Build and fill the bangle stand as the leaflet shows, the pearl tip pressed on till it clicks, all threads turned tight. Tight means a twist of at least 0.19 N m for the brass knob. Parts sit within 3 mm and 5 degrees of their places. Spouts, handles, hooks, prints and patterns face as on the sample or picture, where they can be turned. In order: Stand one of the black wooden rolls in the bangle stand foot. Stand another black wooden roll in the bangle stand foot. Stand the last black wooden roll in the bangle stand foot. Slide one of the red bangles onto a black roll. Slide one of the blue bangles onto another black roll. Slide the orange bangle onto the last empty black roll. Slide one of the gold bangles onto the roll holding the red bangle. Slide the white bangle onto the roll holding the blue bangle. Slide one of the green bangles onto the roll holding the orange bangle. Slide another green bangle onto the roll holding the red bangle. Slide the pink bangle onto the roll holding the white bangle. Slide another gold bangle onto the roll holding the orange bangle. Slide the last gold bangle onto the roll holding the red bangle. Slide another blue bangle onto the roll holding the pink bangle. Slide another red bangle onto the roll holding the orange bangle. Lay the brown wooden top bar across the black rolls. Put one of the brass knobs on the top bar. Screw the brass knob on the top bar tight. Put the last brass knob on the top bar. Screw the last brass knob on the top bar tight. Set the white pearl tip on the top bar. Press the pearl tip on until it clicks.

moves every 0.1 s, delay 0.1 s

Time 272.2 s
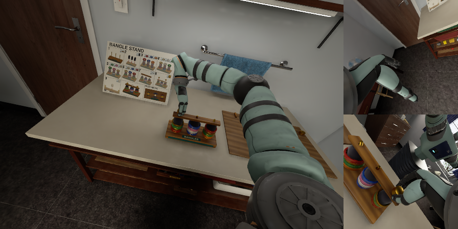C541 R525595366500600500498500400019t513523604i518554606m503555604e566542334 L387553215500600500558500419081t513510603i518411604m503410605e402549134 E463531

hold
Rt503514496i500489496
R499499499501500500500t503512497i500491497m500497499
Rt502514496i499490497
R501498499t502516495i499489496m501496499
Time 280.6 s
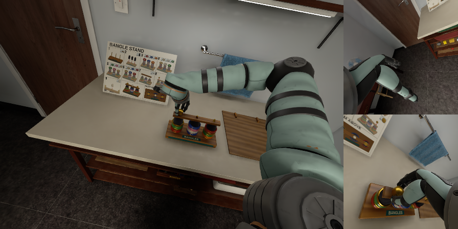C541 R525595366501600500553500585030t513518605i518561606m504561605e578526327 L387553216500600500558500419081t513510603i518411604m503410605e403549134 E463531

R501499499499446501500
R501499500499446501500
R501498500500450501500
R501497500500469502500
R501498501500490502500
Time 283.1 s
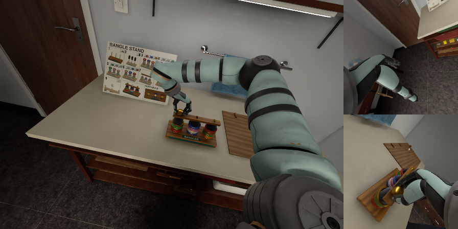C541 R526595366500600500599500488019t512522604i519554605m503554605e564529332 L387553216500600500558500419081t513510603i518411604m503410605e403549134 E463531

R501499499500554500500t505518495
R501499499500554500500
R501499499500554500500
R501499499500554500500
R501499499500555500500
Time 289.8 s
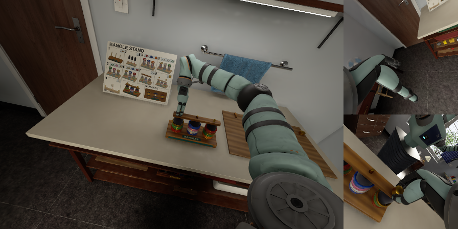C541 R526595366500600500480500402019t513523604i517555606m503555605e572548333 L387553216500600500558500419081t513510603i518411604m503410605e403549134 E463531

Rt501503500i500497500m500499500
Rt500499500i500501500m500501500
R501499499t500499500i500501500m500501500
R501499499500497500500t500499500i500502500m500502500
R501499499500477500500t500498500i500502500m500503500
R501499499501455501500t500496500i500505500m500505500
R500498499501447500500
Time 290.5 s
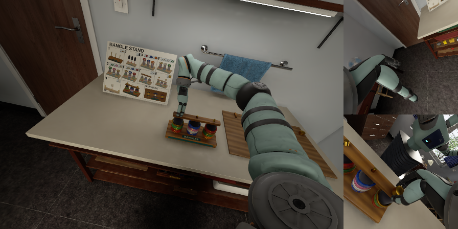C541 R525596366500600500495500400024t513520605i518558606m503557605e569546334 L387553216500600500558500419081t513510603i518411604m503410605e402549134 E463531

R500498499500445499500t500498500i500502499m500502500
R500497500500444500500
R501497500500444500500
R502498499500445500500t500501500
R501499499500446500500
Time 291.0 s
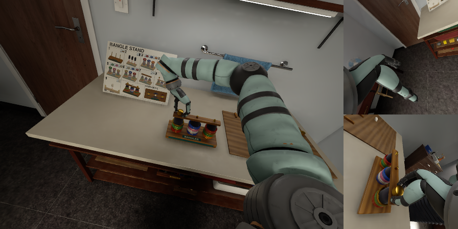C541 R526595366500600500584500446031t513517605i518561605m503561605e560533334 L388553215500600500558500419081t513510603i518411604m503410605e403549134 E463531

R500499500500446500500
R500499500500445500500e522493494
R501498499500446500500
R501498500500446501500
R500499499500446501500
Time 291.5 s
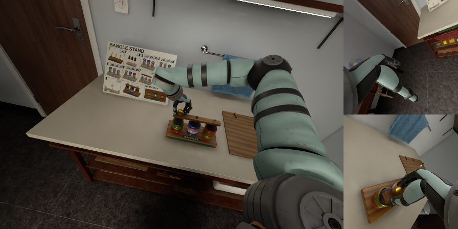C541 R525596366501600500589500546030t513518605i518561605m503561605e570528330 L387553216500600500558500419081t513510603i518411604m503410605e403549134 E463531

R500499499500446501500
R501499499500446501500
R502499499500446500500
R501499499500446501500
R501498500499449501500
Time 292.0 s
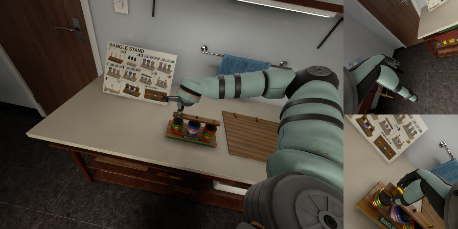C541 R525596366501600500503500600030t513518605i518561605m503561605e592528320 L387553216500600500558500419081t513510603i518411604m503410605e402549134 E463531

R502498501500469501500
R502498501500490502500
hold
hold
Rt500504500i500498500m501497500
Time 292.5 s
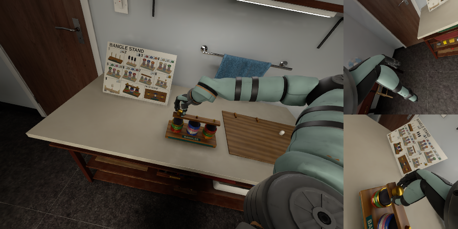C541 R525596366500600500455500589030t513518605i518561605m503561605e599528314 L387553216500600500558500419081t513510603i518411604m503410605e402549134 E463531

Rt500506500i500496500m501495500
Ri500496500
Rt500501500i500496500m500495500
R500499500i500496500
R500499500500504500500t500508498i500497499m500498499
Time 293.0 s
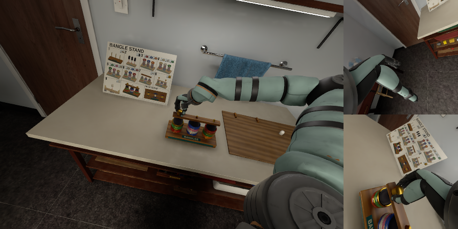C541 R525595366500600500456500590023t513521605i518557605m504556605e599528314 L387553216500600500558500419081t513510603i518411604m503410605e402549135 E463531

R501499499500523500500t501516495i500494498m500497498
R501499499500544499500t502521493i499492497m500496498
R500499501500554499500t502519494i499491497e466497525
R500498501501556500500i499490497m500495498
R501498501501556500500
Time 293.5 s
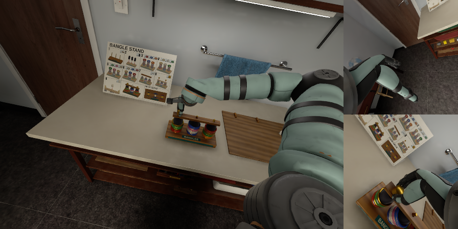C541 R525596366500600499510501600019t513524604i518556605m503555605e591528321 L387553216500600500558500419081t513510603i518411604m503410605e402549135 E463531

R501499501500556500500
R502498500500556499500
R502498500500556499500
R502499500500556499500
R502498500500555500500
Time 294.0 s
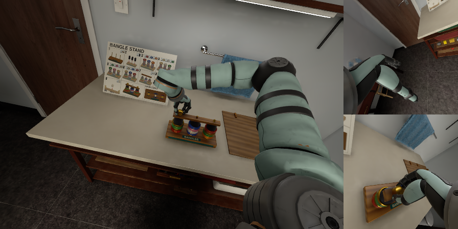C541 R525596366500600500592500540019t512523604i518555605m503555605e570529331 L387553216500600500558500419081t513510603i518411604m503410605e403549134 E463531

R502498499500555500500
R502499499500555500500
R502499499500555500500
R502498498500555500500
R501498498500555500500
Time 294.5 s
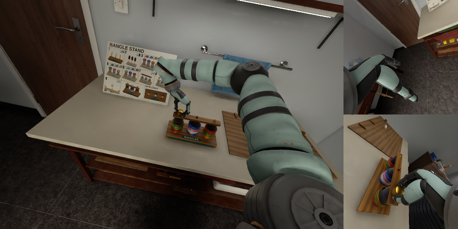C541 R525596366500600500580500440019t512523604i518555605m503555605e560535334 L387553216500600500558500419081t513510603i518411604m503410605e403549134 E463531

R501499498500555500500t504518495
R501499498500555500500
R501499498500551500500
R501498499500531501500
R500498499500511501500t507518494
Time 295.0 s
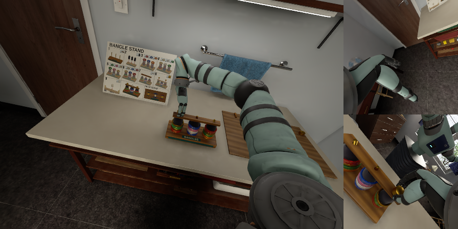C541 R525596366501600500489500401019t510524604i518555605m503555605e570547333 L387553216500600500558500419081t513510603i518411604m503410605e402550134 E463531

hold
hold
Rt507513496i499492498m500496499
R500498498500499500500t502504499i500497499m500499499
Rt499500500i500501500m500501500
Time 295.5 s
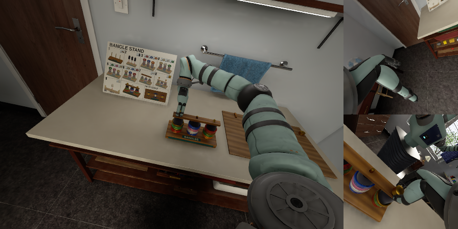C541 R525596366500600500479500402019t510524604i518556605m503555605e572548333 L387553216500600500558500419081t513510603i518411604m503410605e403549134 E463531

R501499499500497500500t499499500m500502500
R501499499501477500500t500499500i500502500m500503500
R501499499501454500500t500498500i500502500m500503500
R500498499500445500500t500497500i500504500m500504500
R500497499500443500500t500497499i500502500m500502500
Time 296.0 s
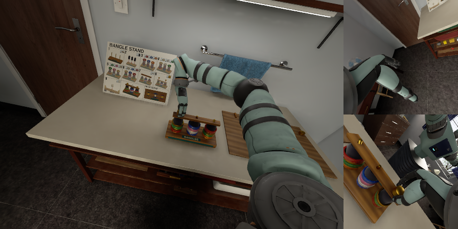C541 R525596366499600500516500401025t510521604i519558605m503558605e565544334 L387553216500600500558500419081t513510603i518411604m503410605e402549134 E463531

R501497499500442499500t501497500
R501498500501443499500t502498500m500501500
R501498500500443500500i499500500e503486497
R501498500500444500500t502500500
R501499500500444500500i499501500
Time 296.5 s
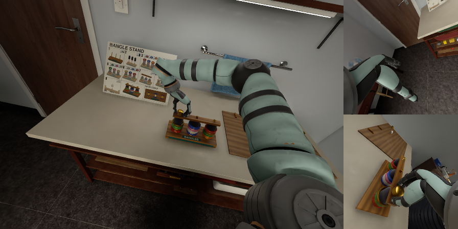C541 R526596366500600500595500469030t511517604i518560605m503561605e561532334 L388553215500600500558500419081t513510603i518411604m503410605e403549134 E463531

R500499499500448500500
R500499499500468500500
R500498499500489500500
hold
hold
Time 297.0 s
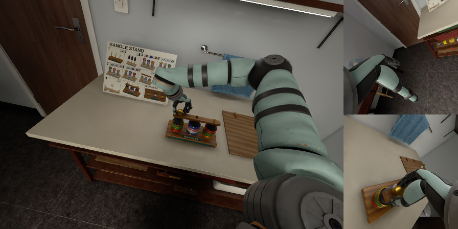C541 R525595366500600500592500540031t512518604i517561605m503561605e569528331 L387553216500600500558500419081t513510603i518411604m503410605e402549135 E463531

Rt501502500i500498500m500498500
Rt501504500i500493500m500493500
Ri500491500m500491500
Rt500504500i500496500m500496500
R501499500t500503500i500501500m500501500
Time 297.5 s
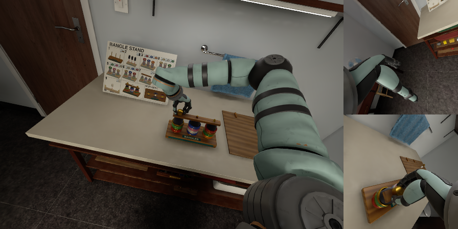C541 R525595366500600500592500540023t513520604i517557605m503556605e569528331 L388553215500600500558500419081t513510603i518411604m503410605e403549134 E463531

Rt500505499i500497499m500499499
Rt501514496i500490497m501495498
R501499499500502500500t502523492i499484495m501491497
R501499499500512501500t503524491i499483494m501490497
R501498499500523501500t502517495i499488497m500493498
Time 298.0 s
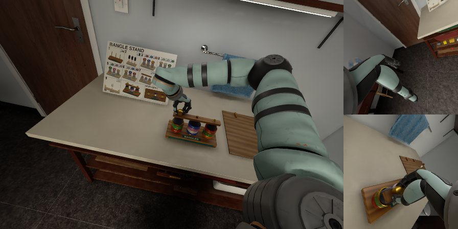C541 R525595366500600500593500536019t513523604i518554605m504555605e569528331 L387553216500600500558500419081t513510603i518411604m503410605e403549134 E463531

R501498499500528500500
R501499498500529500500t505519494i499488496m500492497
R501499498500529500500t507522492i499486495m500491497
R501498498500529500500t509525491i499485494m500490496
R501498497500529500500
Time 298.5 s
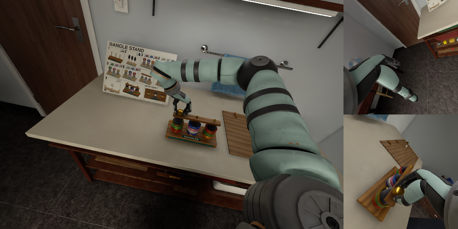C541 R525595366500600500599500485018t508523604i518553605m503555605e562530332 L388553215500600500558500419081t513510603i518411604m503410605e403549134 E463531

R501499497500526500500
R500499497500509500500t511525491
R500498498500493500500
R500498498500491500500t513525490
hold
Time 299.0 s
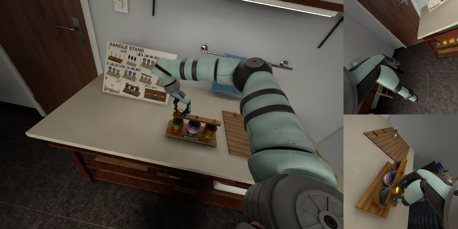C541 R526595366500600500594500467018t508523604i519553605m503554605e560531333 L388553215500600500558500419081t513510603i518411604m503410605e403549134 E463531

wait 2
Rt506513497i499492498m501496499
Rt499500500i500499500m500499500
Rt500499500i500501500m500501500
R501499500500497500500t500499500i500501500m500502500
R500499500500481500500t501499500i500502500e505501499
R500499500500463500500t501498500i500503500m500503500
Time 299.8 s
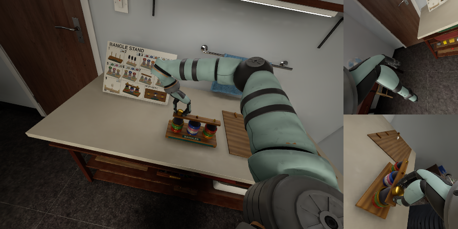C541 R525595366500600500597500474022t508521604i519556605m503556605e561531333 L387553215500600500558500419081t513510603i518411604m503410605e403549134 E463531

R501498499500456500500t502496500i499505500m500504500
R501498499500455500500t503496500m500504500
R500499499500454500500t503498500
R500499500500454500500i499501500
R501499500500454501500
